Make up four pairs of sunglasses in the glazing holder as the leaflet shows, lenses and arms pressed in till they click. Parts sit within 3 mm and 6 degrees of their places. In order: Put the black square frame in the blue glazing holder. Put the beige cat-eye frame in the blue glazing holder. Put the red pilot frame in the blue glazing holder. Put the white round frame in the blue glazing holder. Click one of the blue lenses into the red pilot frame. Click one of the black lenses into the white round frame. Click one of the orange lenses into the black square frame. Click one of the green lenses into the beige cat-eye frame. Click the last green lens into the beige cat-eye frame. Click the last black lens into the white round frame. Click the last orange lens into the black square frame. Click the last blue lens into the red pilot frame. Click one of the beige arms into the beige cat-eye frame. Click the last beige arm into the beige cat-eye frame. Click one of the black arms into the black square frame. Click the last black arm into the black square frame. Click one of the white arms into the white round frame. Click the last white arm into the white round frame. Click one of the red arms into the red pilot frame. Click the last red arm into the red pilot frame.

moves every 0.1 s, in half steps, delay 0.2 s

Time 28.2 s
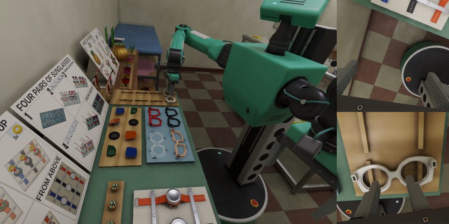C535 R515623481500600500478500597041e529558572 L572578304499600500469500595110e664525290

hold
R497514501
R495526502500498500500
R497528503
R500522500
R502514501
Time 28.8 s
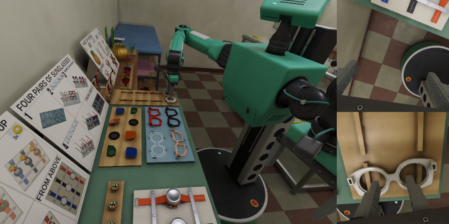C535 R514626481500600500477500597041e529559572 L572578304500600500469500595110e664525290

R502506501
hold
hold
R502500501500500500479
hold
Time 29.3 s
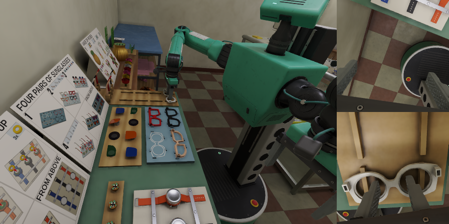C535 R514630481500600500477500597041e529560572 L572578304500600500469500595110e664525290

hold
hold
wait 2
R499478496
R499458485e487478489
R496460454e454468456
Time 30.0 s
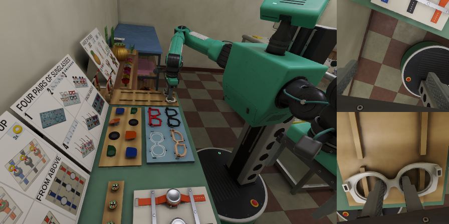C535 R514630481500600500477500597029e529560572 L572578304500600500469500595110e664525290

R491474420500502500500e422466421
R487484391500504500500e405466393
R486486376500504500500e405466376
R488488370499504502500e414474367
R487490367497506501500e428482363
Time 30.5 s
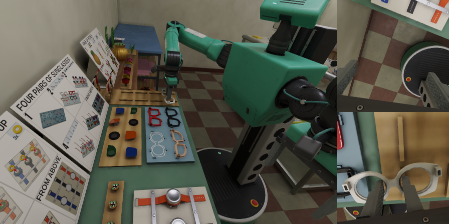C535 R511622458500600501479499598029e509550549 L572578304500600499469500595110e664525290

R487494367497506501500e442488362
R484498369497506501500e454496362
R484502369e466500366
R484504369497504501500e476504368
R484508369499506502500e485510367
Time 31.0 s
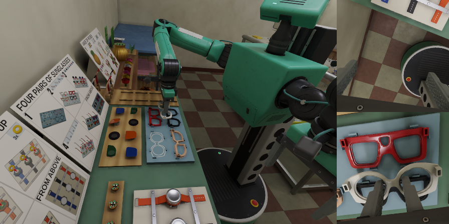C535 R508620426500600501483499599029e495547519 L572578304500600499469500595110e664525290

R483510370499506502500e493512372
R485512377497504501500
R486512393497504501500
R490510422
R492504452
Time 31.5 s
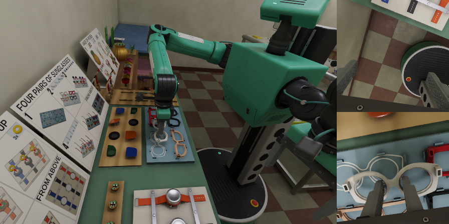C535 R504623391501600501487499599029e492549484 L572578304500600500469500595110e665525290

R495502479
hold
hold
hold
hold
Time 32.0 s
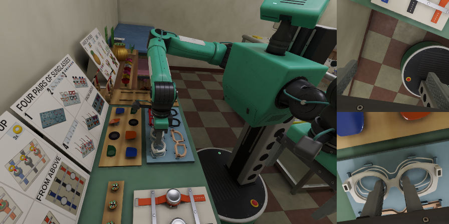C535 R503624381500600500488500599029e493552472 L572578304500600500469500595110e665525290

hold
R499498504
hold
hold
R501498503
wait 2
R503512503
R504526501500498500500
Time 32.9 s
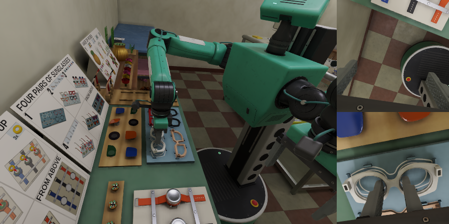C535 R502624381500600500488500599029e493552472 L572578304499600500469500595110e665525290

R504528501
R502518501
R501508503
hold
hold
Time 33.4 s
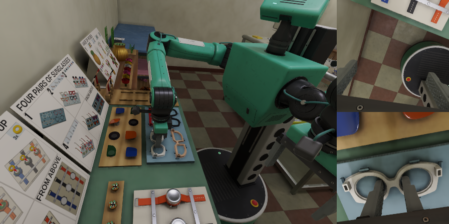C535 R503630381500600500487500599029e493555472 L572578304500600500469500595110e665525290

R501500503499500502510
R501500503499500502508
R501500503500500500500
hold
R500488500500504500519
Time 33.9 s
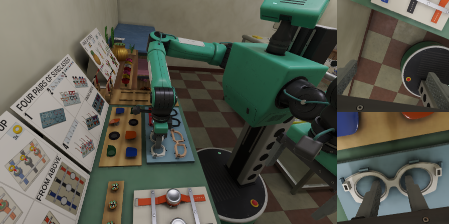C535 R503630381500600500488500599037e493555472 L572578304499600500469500595110e665525290

R496470499500508500500
R488462493500526500500
R475472487500552500500
R466484481499570502500e507486481
R463492480499576502500
